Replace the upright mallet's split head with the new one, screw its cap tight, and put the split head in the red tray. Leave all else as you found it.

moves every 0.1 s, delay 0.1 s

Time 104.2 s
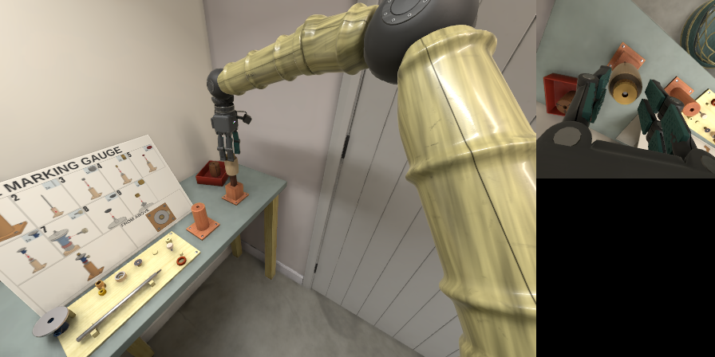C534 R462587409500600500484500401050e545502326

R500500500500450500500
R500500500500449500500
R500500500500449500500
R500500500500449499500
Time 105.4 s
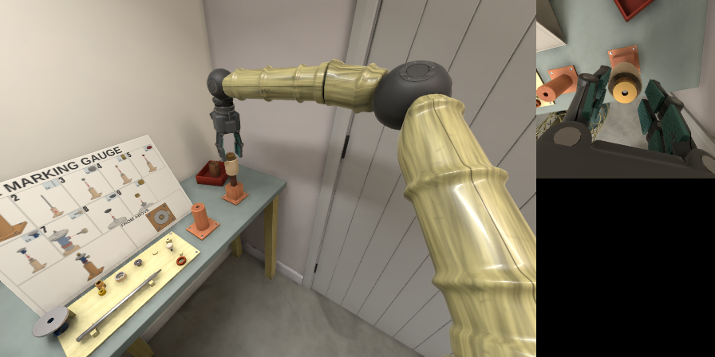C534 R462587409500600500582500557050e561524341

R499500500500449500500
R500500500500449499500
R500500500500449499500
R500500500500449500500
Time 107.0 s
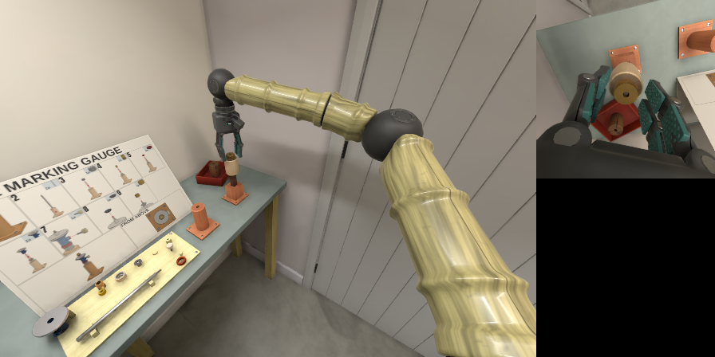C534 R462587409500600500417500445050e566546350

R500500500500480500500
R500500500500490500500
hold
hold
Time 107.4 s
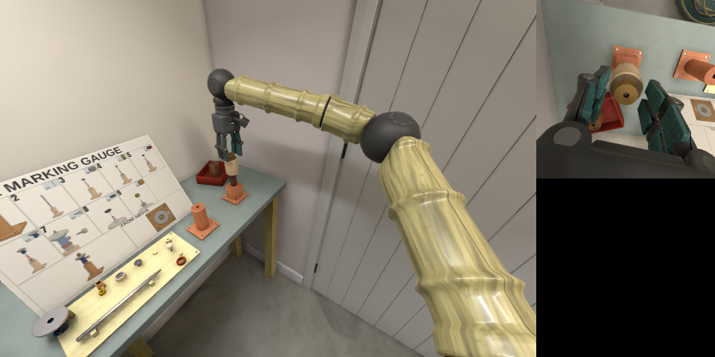C534 R462587410500600500435500424050e565548351

hold
R499500499500500500460
R499500499500500500460
R499500499501500500460
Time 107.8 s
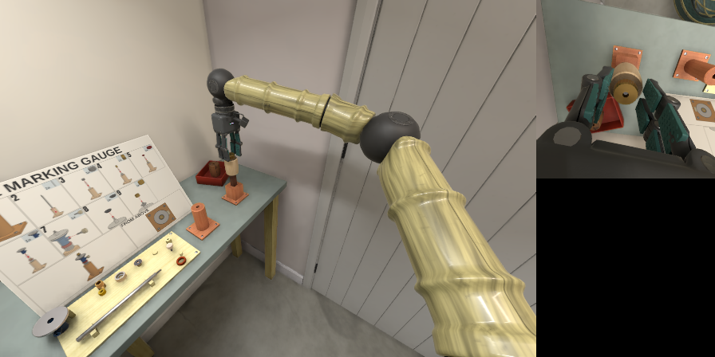C534 R462587409500600500435500424034e565548351

R500500500500501500490
R500500500500507500490
R500500500500516500490
R500500499500529500500
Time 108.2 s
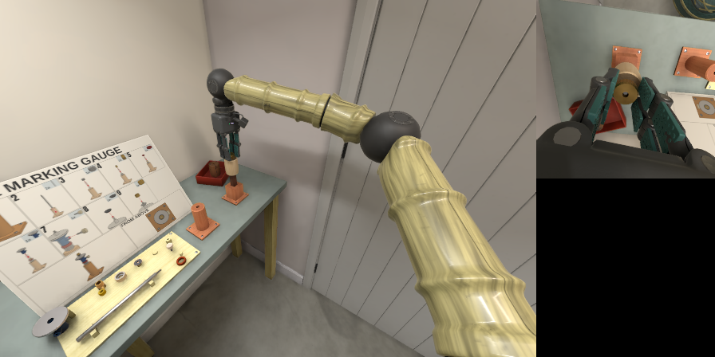C534 R462587409500600500429500430030e565548351

R500500499500540501500
R500500500500546501500
R499500500500550500500
R499500500500551500500
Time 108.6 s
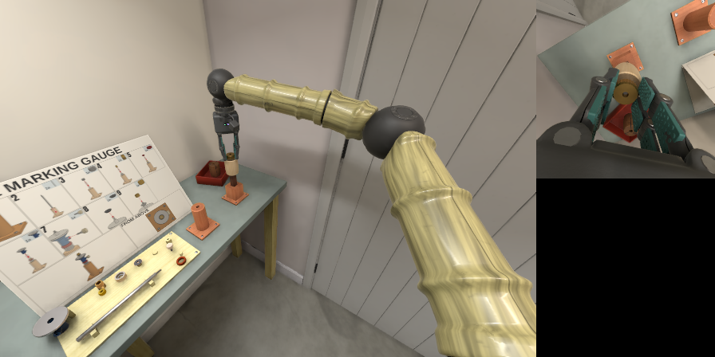C534 R462587409500600500401500484030e565544350

R500500500500551501500
R500500500500551501500
R500500500500552501500
R499500499500552501500
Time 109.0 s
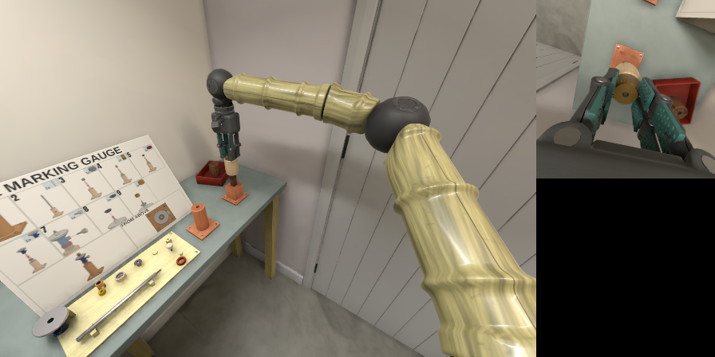C534 R462587409500600500419501559030e565540348

R500500499500551501500
R500500500500551501500
R500500500500551501500
R500500500501551501500
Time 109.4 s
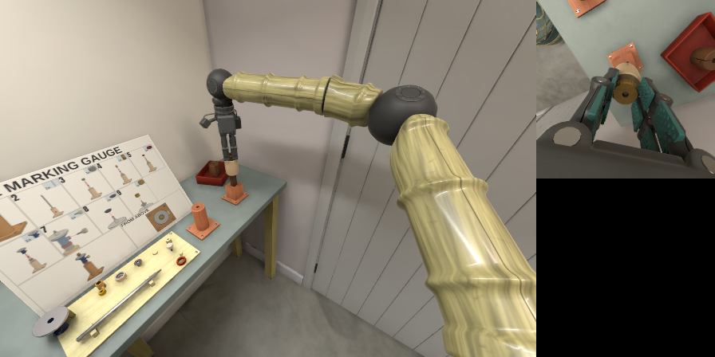C534 R462587409501600500485501599030e564534346

R500500500501551501500
R500500500501552501500
R499500500501552501500
R499500500501551501500
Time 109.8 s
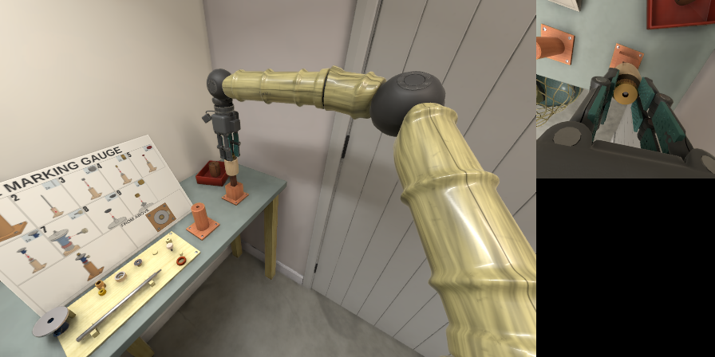C534 R462587409500600499559500581030e562528343

R500500500501551500500
R500500500501551500500
R500500500501551500500
R500500500500551500500
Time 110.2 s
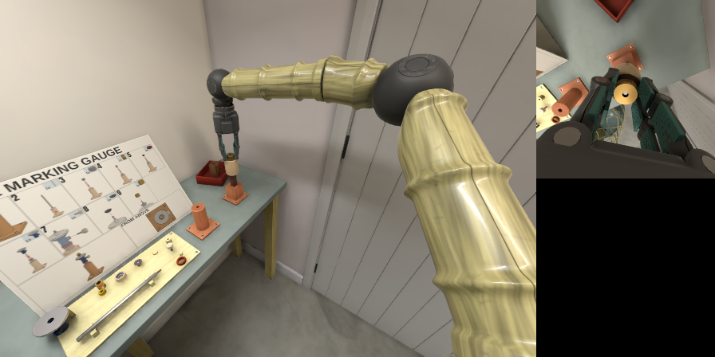C534 R462587409500600500600500506030e559520339

R500500500500551500500
R500500500501552500500
R500500499500552500500
R500500500500551500500
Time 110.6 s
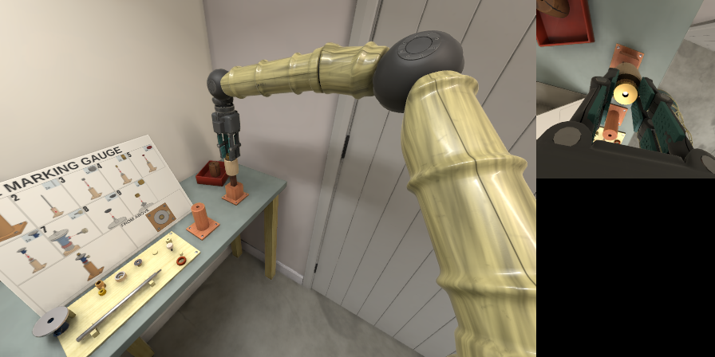C534 R462587409500600500580500441030e556515336

R499500500500551500500
R499500500500551500500
R500500499500551500500e482481486
R500501499500549500500
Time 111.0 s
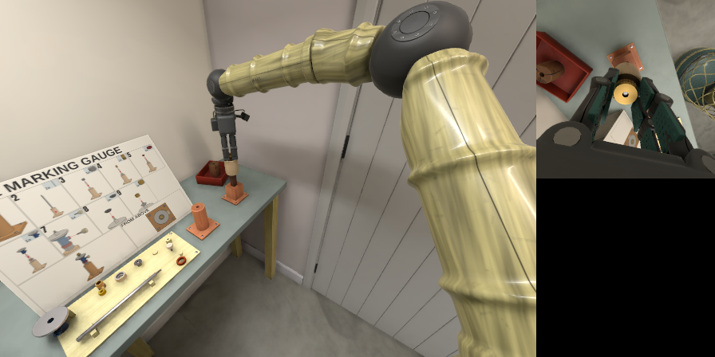C534 R462587409500600500515500401030e551508331

R500501500500544500500
R500501500500533500500
R500500500500521500500
R500500500500510500500
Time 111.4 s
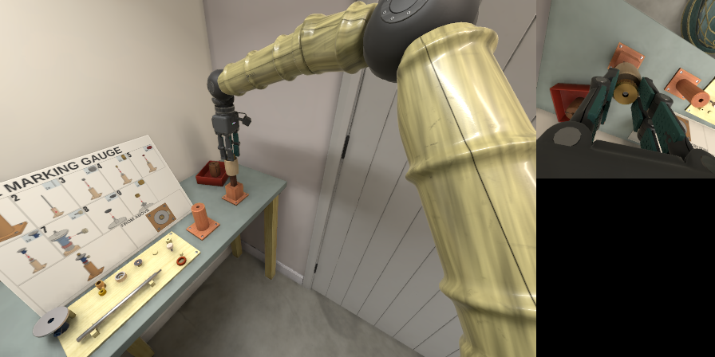C534 R462587409500600500458500409030e544501325

hold
hold
R500500500500500500520
hold
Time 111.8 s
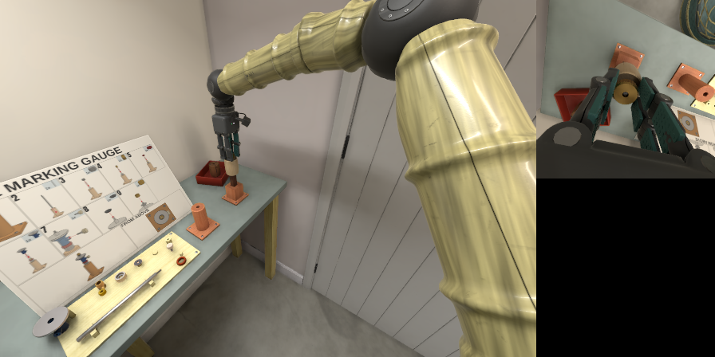C534 R462587409500600500453500412030e543501325

hold
hold
R500500500500499500500
R500500500500493500500
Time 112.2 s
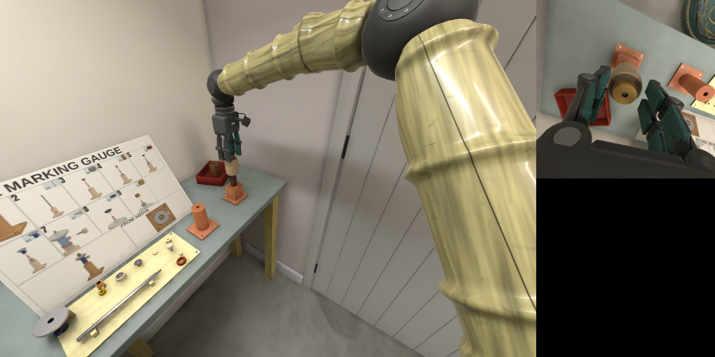C534 R462587409500600500453500412050e543501325

R500500500500485500500
R500500499500472500500
R499500499500459499500
R499500500500453499500
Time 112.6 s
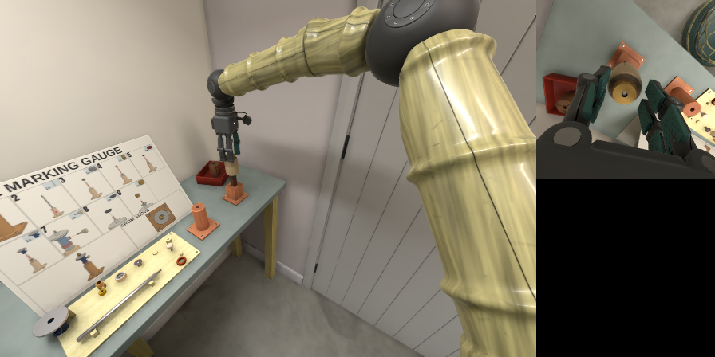C534 R462587409500600500484500401050e546503327

R500500501500450500500
R500500500500449500500
R500500499500449500500
R500500499500449499500
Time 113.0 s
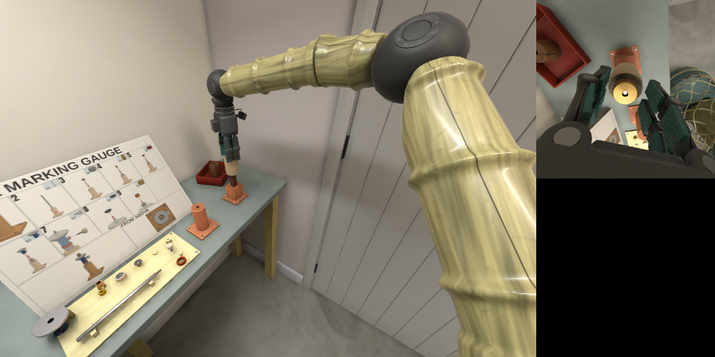C534 R462587409500600500557500418050e553510333

R500500500500449499500
R500500500500449500500
R500500500500449500500
R499500500500449500500
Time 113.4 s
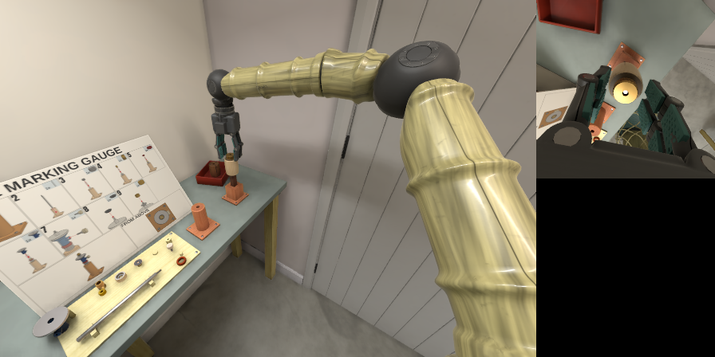C534 R462587409500600500598500482050e558518338

R499500500500449499500
R500500500500449499500
R500500500500449500500
R500500500500449500500
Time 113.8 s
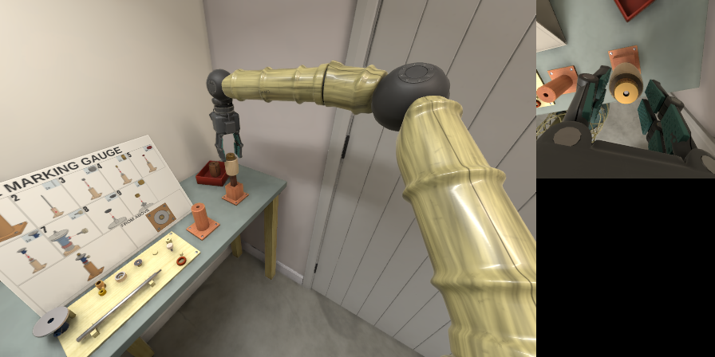C534 R462587409500600500582500557050e561525342

R500501500500448499500
R499501499500448499500
R500500500500449500500
R500500500500449500500
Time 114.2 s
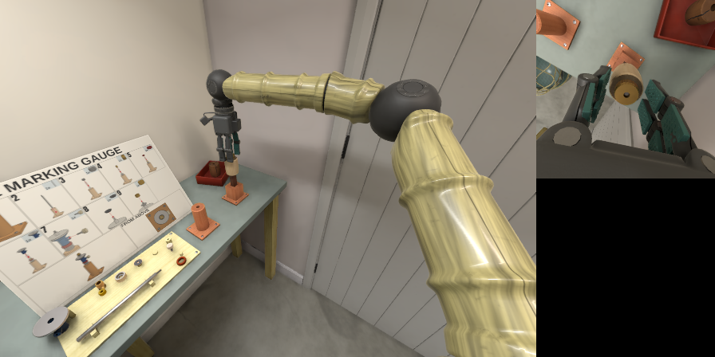C534 R462588409500600500508500600050e564533345

R500500500500449499500
R499500500500449499500
R499500499500449499500
R500500499500449500500
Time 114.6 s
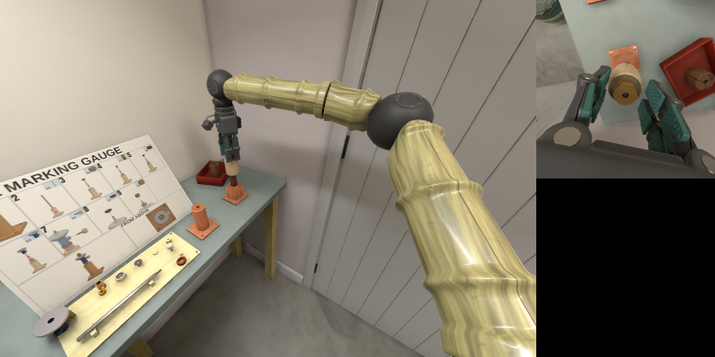C534 R462588409500600500443500582050e565537347

R500500500500449500500
R500500500500449499500
R500500500500449499500
R499500500500449500500
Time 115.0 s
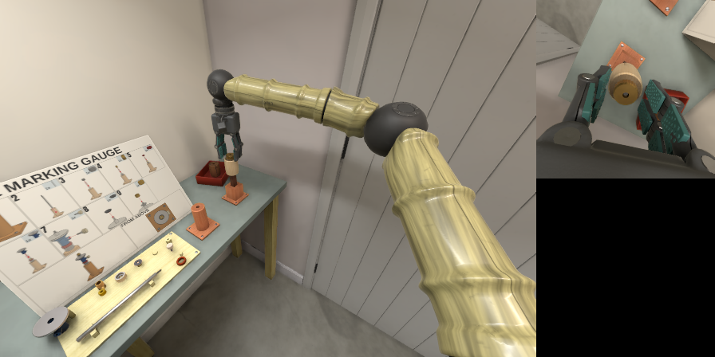C534 R462588409500600500402500518050e565542349

R500500500500449500500
R500500500501451499500
R500500499501455499500
R499500499500467499500
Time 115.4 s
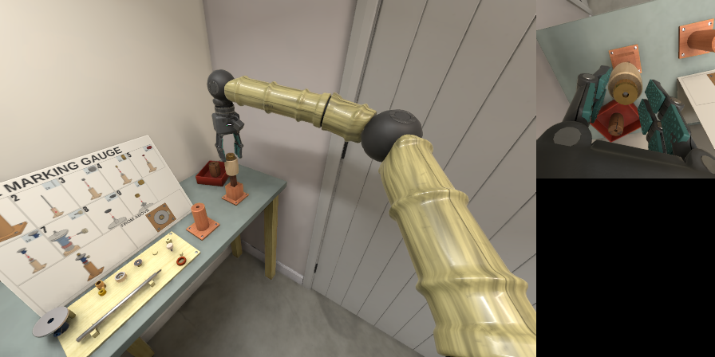C534 R462588409500600500416500445050e566547350

R500500500500479500500
R500500500500490500500
hold
R499500500500500500500
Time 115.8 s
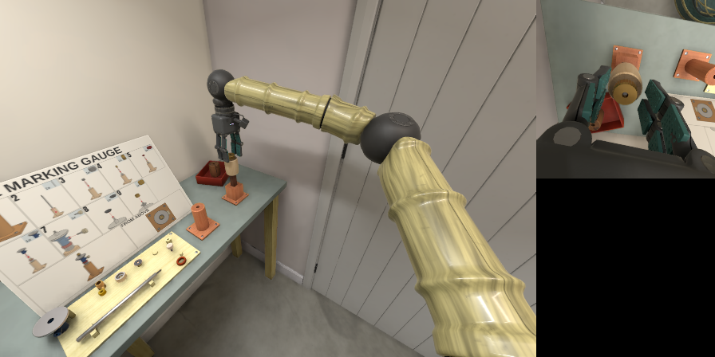C534 R462588409500600500435500424050e566548351

R499500500
R500500500500500500460
R500499499500500500460
R500499499500500500460
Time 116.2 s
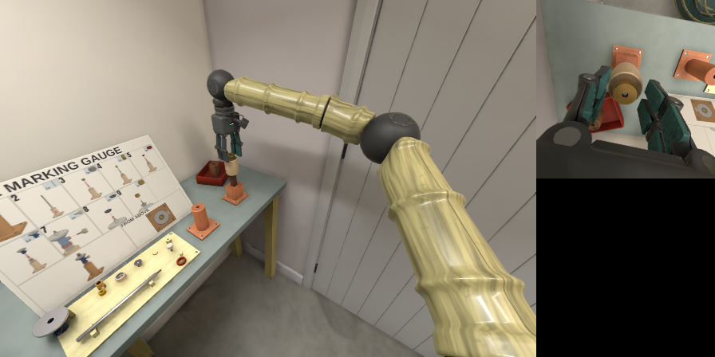C534 R462588409500600500435500424032e566548351

R500500500500500500468
R500500500500501500500
R500500500500507500500
R500500500500516500500
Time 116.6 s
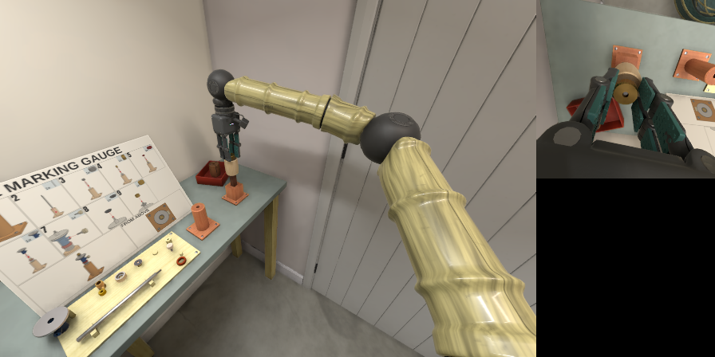C534 R462588409500600500433500426031e566548351

R500500500500529500500
R499500500500540500500
R499500500500546500500
R500500500500550501500
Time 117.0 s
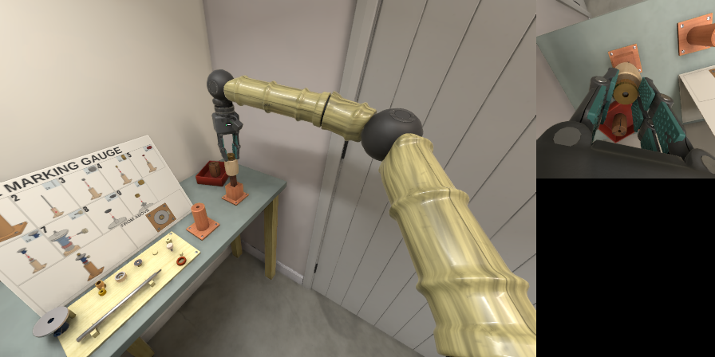C534 R462588409500600500406500466030e565546350

R500500500500551501500
R500500500500551501500
R499500500500551501500
R499500500500551501500
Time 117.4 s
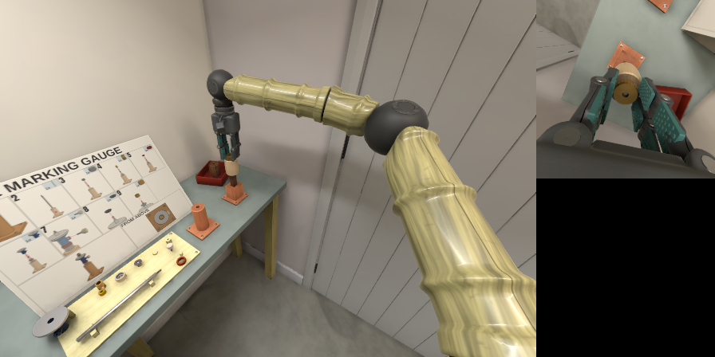C534 R462588409500600500409500542030e565541349

R499500500500552501500
R500500500500552501500
R500500500501551501500
R500500500501551501500
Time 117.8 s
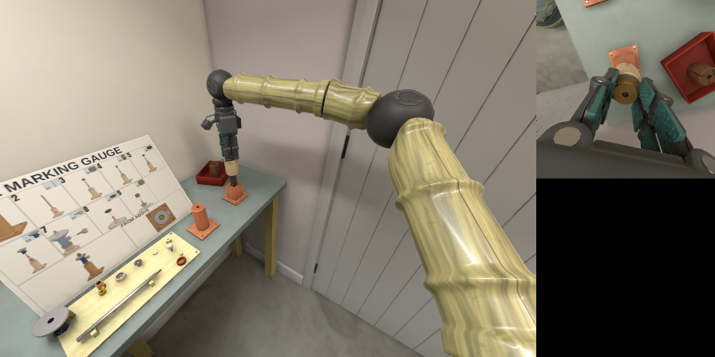C534 R462588409500600499466501594030e564536347

R499500500501551501500
R499500500501551501500
R500500500501551501500
R500500500501552501500
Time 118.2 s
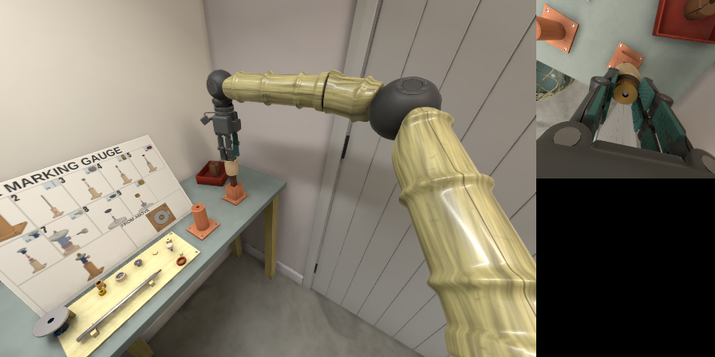C534 R462588409500600500542500591030e563530344

R500500500500552501500
R499500500500551500500
R499500500501551500500
R499500500501551500500
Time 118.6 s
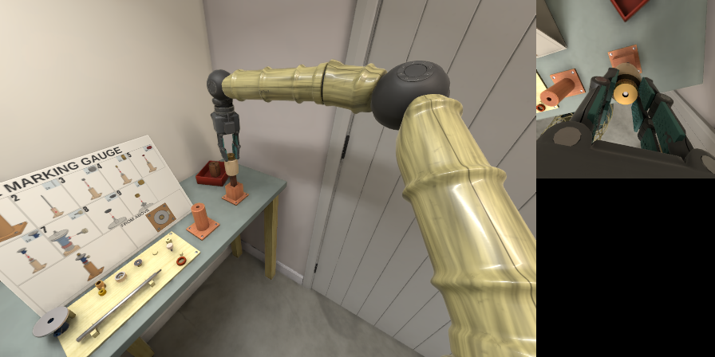C534 R462588409500600500597500525030e560522340

R500500500500551501500
R500500500500551501500
R500500500501551500500
R499500500501551500500
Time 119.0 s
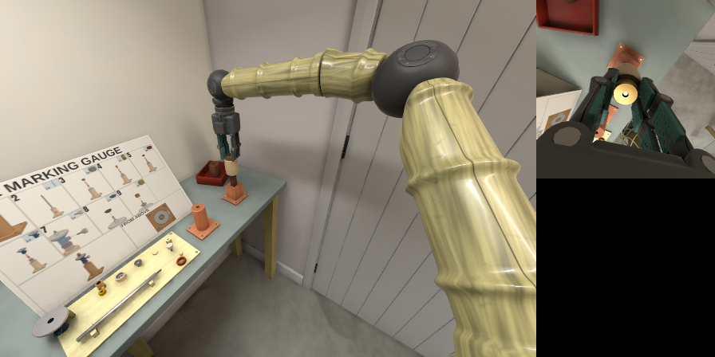C534 R462588410500600499591500458030e557517337

R499500500500552500500
R500500500500552500500
R500500500501551500500
R499500500501550500500
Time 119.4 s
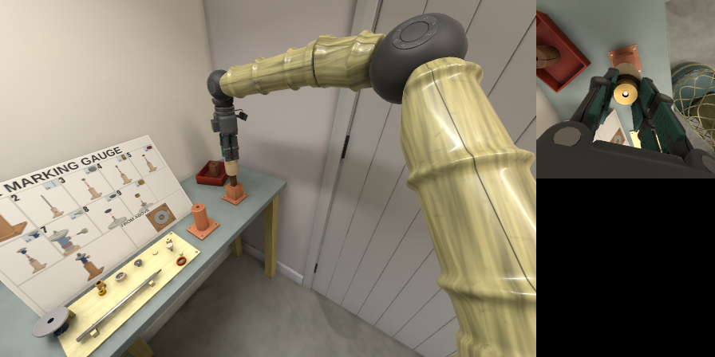C534 R462588410500600499534499406030e552510333

R500500500501549500500
R500500500501545500500
R500500501501533500500
R500500501500521500500
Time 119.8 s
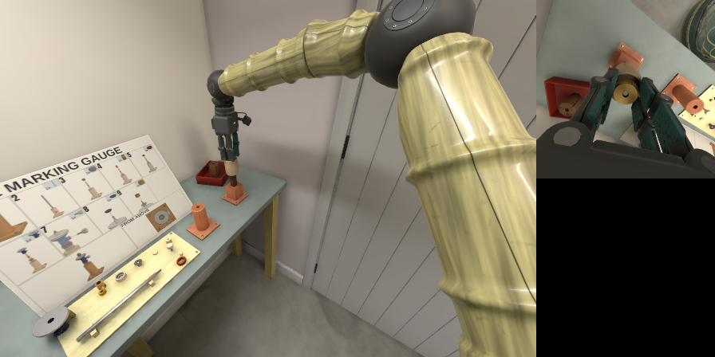C534 R462588410500600500465500406030e546504328

R500500500501510500500
R500500500501503500500
hold
hold
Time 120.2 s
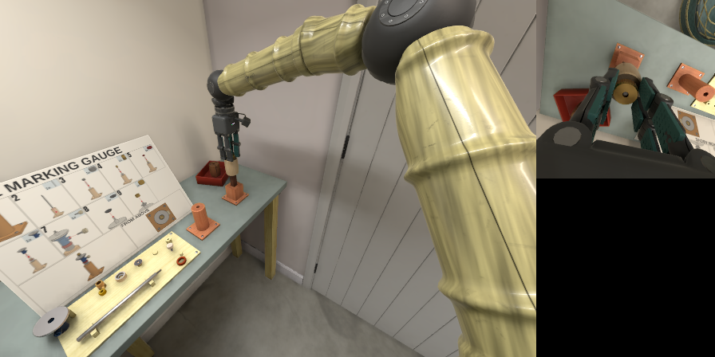C534 R462588410500600499453499412030e544502326

hold
R500500500501500500519
hold
hold
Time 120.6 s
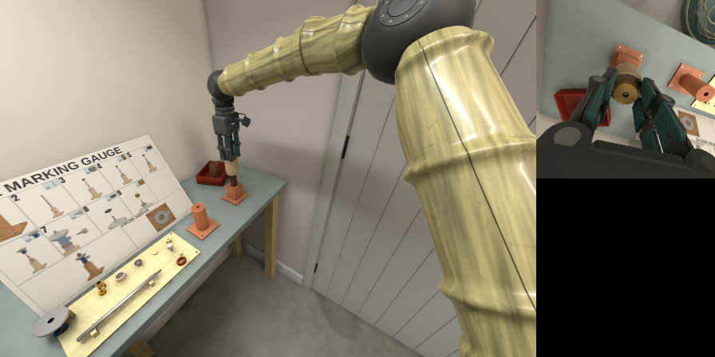C534 R462588410500600500453500412042e544502326

hold
R499500500500499500500
R499500500500493500500
R500500500500484500500
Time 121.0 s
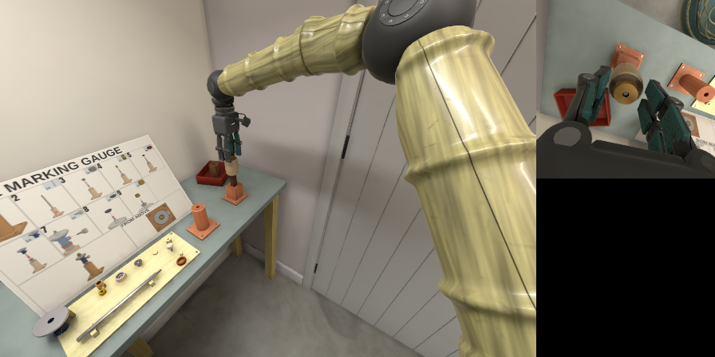C534 R462588410500600500455500411050e544502326

R501500500500471500500
R500500500500460499500
R500501500500454499500
R499500500500450500500
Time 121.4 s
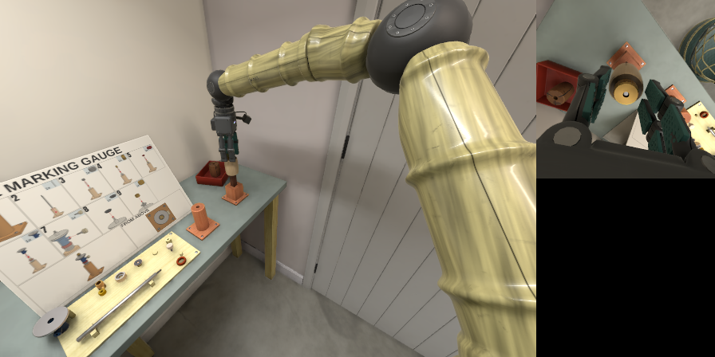C534 R462588410500600500502500400050e548506329

R500500499500449500500
R501500500500449500500
R499500500500449500500
R499500500500449499500
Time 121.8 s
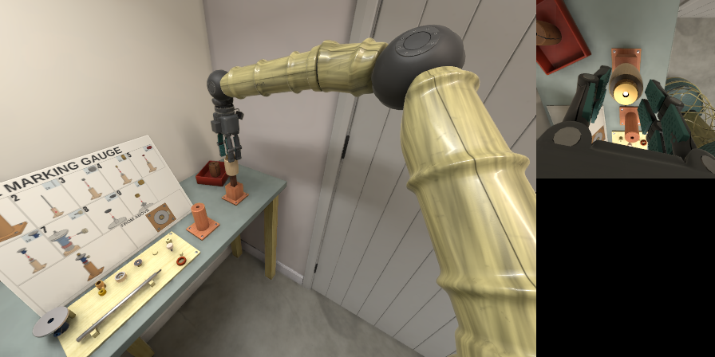C534 R462588410500600500572500431050e555513335

R500500500500449499500
R500500499500449500500
R500500500500449500500
R500500500500449500500
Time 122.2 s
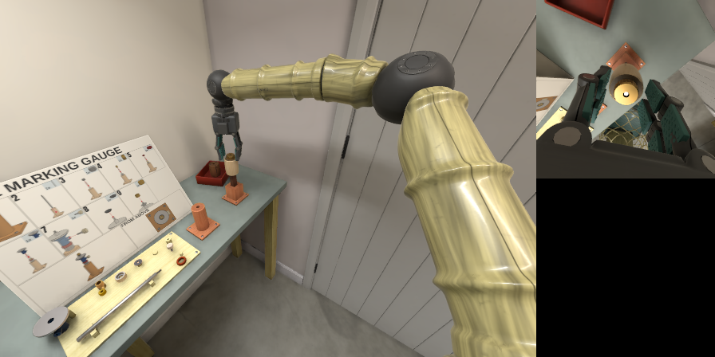C534 R462588410500600500600500502050e559521339

R499501500500449499500
R499500500500449499500
R500500499500448500500
R500500499500448500500
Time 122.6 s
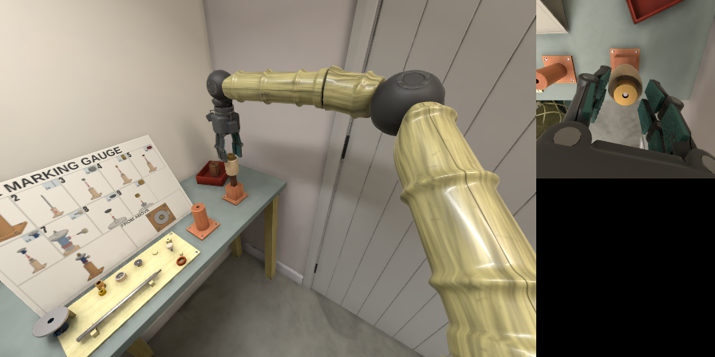C534 R462588410500600500569500572050e562528343

R500500500500449499500
R500500500500449499500
R500500500500449500500
R500500500500449500500
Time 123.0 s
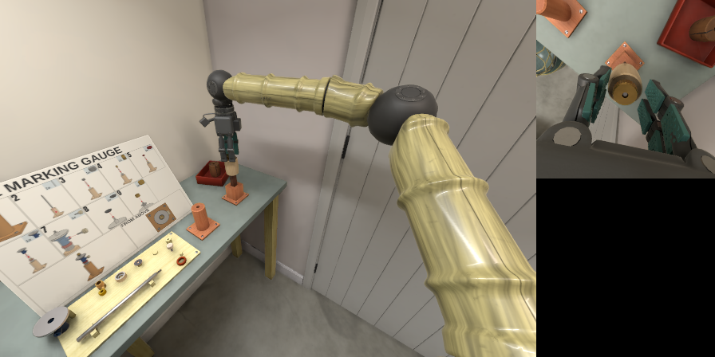C534 R462588410500600500498500600050e564534346

R500500500500449499500
R499500500500449499500
R499500499500449500500
R500501500500449500500
